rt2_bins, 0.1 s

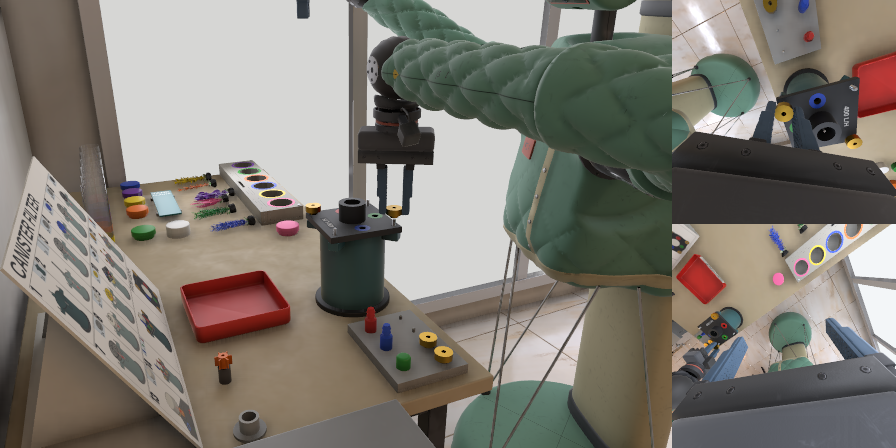R 609 -122 459, 0 0 -100, -9 -100 0, 110. L 496 237 180, 0 0 -100, 97 -23 0, 24. Base. Camera 674 1056 481, -10 -92 -37, -99 11 -1

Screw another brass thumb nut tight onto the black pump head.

0 128 128 128 128 128 128 0 128 128 128 127 128 128 222 128 128 128
